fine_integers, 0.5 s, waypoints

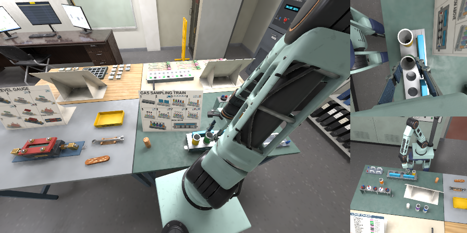R 260 -180 144, -1 23 -97, 100 -1 -1, 43. Base. Head -16 52. Camera -8 114 754, 59 -17 -79, -28 -96 0
26036,-18004,14421,-21022,-20890,-2356,4269,0,0,0,-2796,9062

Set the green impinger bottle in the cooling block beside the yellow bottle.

26036,-18005,13721,-21107,-21005,-2308,5690,9,-11,1,-2797,9050
